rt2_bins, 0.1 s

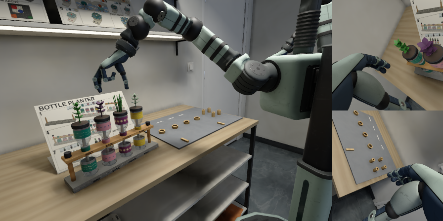R 389 -235 1133, 1 0 -100, 64 76 1, 81, tips 13 -10 103, 18 89 104, 3 90 105, -11 90 102. L 121 700 1145, 0 0 -100, 4 -100 0, 72, tips 13 3 105, 20 -81 105, 6 -81 106, -8 -34 55. Base. Camera -463 679 1218, 93 -24 -28, -27 -96 -5

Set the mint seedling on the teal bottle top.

1 128 128 128 128 128 128 0 128 128 128 128 128 128 128 128 128 128 128 128 128 128 128 128 128 128 29 128 128 128 128 128 128 128 128 128 128 128 128 128 128 128
